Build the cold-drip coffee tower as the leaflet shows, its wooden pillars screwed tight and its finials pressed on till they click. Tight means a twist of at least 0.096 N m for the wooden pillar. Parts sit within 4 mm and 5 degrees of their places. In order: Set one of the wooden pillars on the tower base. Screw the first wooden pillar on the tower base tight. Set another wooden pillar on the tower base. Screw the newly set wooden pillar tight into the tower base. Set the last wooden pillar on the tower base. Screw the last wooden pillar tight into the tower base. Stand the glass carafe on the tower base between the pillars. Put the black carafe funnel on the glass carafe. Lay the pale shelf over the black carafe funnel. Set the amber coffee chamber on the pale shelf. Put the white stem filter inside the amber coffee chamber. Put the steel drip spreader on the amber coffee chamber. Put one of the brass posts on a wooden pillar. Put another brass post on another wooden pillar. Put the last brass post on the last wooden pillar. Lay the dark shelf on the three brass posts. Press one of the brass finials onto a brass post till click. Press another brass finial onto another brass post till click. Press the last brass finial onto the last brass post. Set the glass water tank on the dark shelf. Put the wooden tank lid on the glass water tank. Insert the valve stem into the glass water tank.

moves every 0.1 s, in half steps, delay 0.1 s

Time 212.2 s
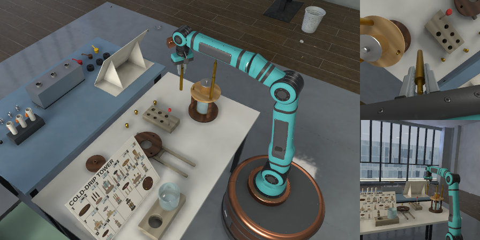C549 R512751562499600500410499457017

R593456525
R569478517
R543498510
R519506504
R507504500
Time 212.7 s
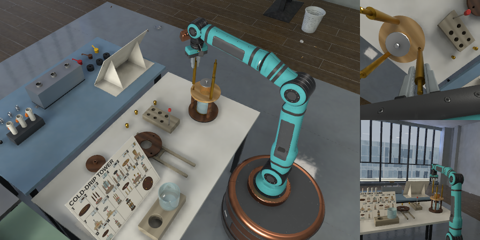C549 R526747566500600500410500457017

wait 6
R501498497
hold
hold
R502500499
R502504499500502500500
R502508499
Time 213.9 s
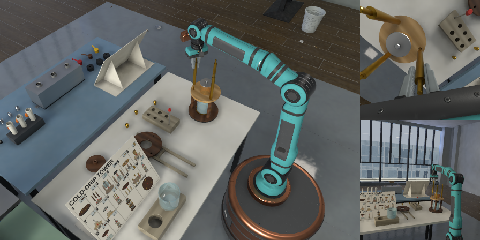C549 R526748566500600500410500457017

R501510497
R501510497
R501510497
R502510499
R502512499
